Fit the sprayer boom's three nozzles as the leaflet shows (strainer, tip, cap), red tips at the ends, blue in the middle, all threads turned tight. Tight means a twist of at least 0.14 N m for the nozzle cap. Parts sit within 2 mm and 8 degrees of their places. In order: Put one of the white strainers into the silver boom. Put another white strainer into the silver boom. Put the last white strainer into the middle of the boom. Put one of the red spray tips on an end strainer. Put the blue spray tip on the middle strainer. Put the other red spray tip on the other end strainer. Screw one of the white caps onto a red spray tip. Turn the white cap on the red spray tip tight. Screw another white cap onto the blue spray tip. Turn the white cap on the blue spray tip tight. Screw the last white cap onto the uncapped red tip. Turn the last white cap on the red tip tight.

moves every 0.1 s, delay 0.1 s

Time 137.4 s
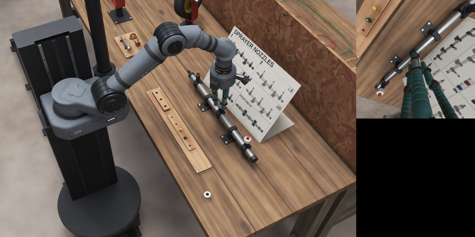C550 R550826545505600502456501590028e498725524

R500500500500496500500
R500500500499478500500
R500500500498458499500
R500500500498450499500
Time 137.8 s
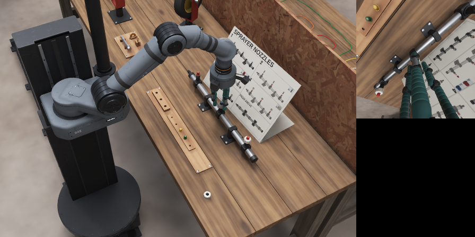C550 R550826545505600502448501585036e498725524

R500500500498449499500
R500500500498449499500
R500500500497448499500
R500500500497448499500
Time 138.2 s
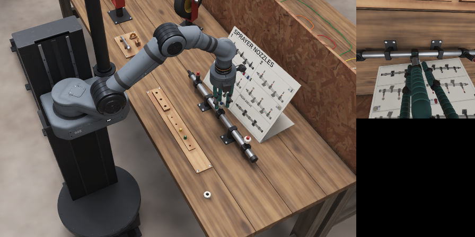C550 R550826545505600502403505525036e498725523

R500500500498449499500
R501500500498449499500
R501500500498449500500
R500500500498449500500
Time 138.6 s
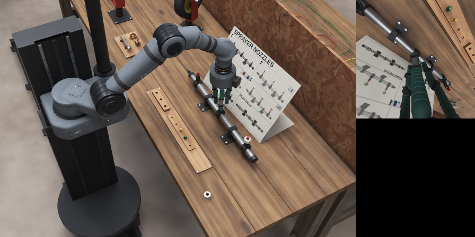C550 R550826545506600502414506450036e498726523

R500500500498449499500
R500500500498449499500
R500500500498449499500
R500500500498448499500
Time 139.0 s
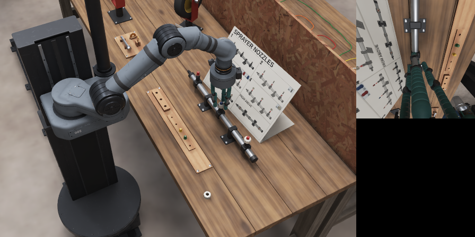C550 R550826545505600502474503404036e498726523

R500500500497448499500
R500500500497449499500
R500500500498449500500
R500500499498449500500
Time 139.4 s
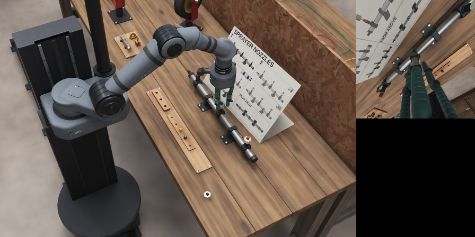C550 R550826545506600502549499413036e497726522

R500500499498449499500
R500500500497449499500
R500500500497449499500
R500500501498448499500
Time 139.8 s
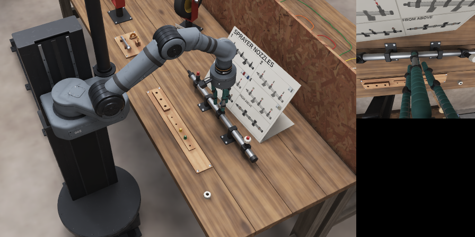C550 R550826545505600502596495472036e497727522

R500500500498448499500
R500500500497449499500
R500500500497449499500
R500500501498449500500
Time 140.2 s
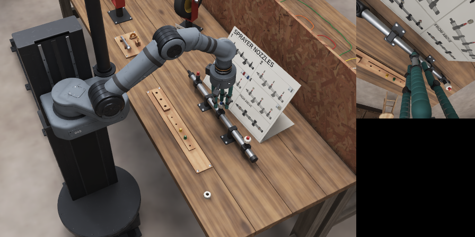C550 R550826545506600502592494540036e497727522

R500500500498452500500
R500500499498470499500
hold
R500500500500499500500
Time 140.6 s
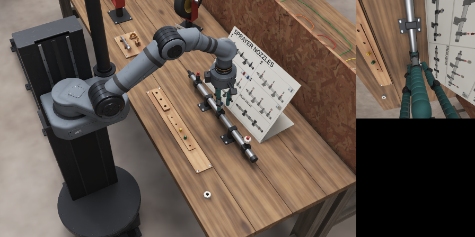C550 R550826545505600502541496591036e497727522

R500500500500500500483
hold
R500500500
hold
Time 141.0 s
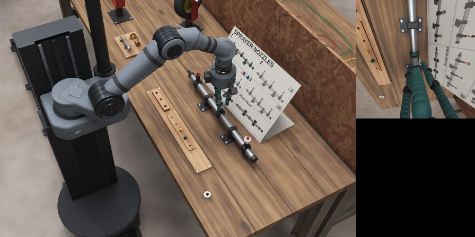C550 R550826545505600502539496592030e497727522

hold
hold
R500500500500500500493
hold
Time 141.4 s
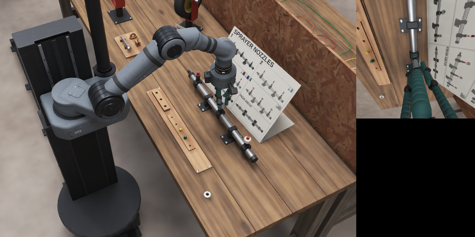C550 R550826545506600502540496592025e497727522

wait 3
R500500500501522501500
R500500500502544501500
R500500500503552501500
R500500500503552501500
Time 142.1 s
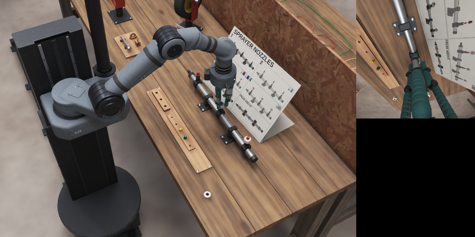C550 R550826545505600501559496580025e497727522

R500500500503552501500
R500501500503552501500
R500501500503552501500
R500500500503552500500
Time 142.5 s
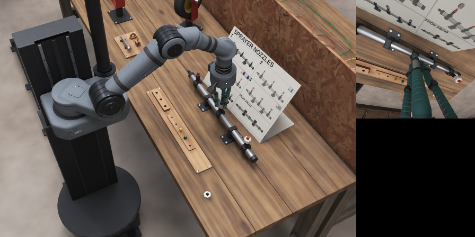C550 R550826545505600501599495515025e498727523

R500500500503552500500
R500500500503552501500
R500500500503552501500
R500500500503552501500
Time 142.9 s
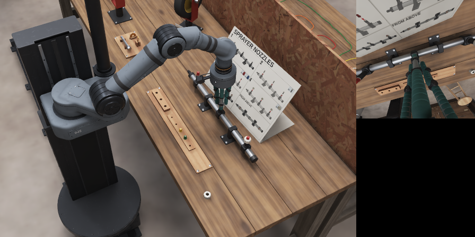C550 R550826545505600501580496440025e498727523

R500500499503552500500e499503496
R500500500503552500500
R500500500504552500500
R500500500504552500500
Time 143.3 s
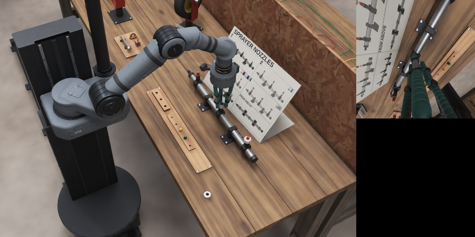C550 R550826545505600501504501400025e498727523

R500501500503552501500
R500501500503551501500
R500500500502542500500
R500500500502531500500
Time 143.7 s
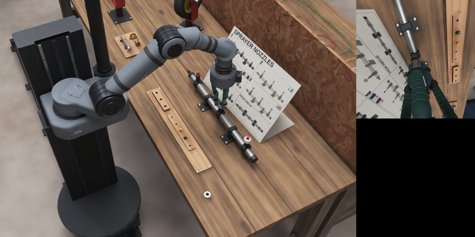C550 R550826545505600502432505427025e498727523

R500500500502527500500
R500500500502526500500
R500500500501526501500
R500500500501526501500
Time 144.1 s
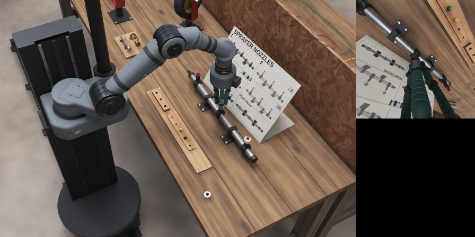C550 R550826545506600502407506463025e498726523

R500500500502526500500
R500500500502526500500
R500500500502526501500
R500500500501526501500
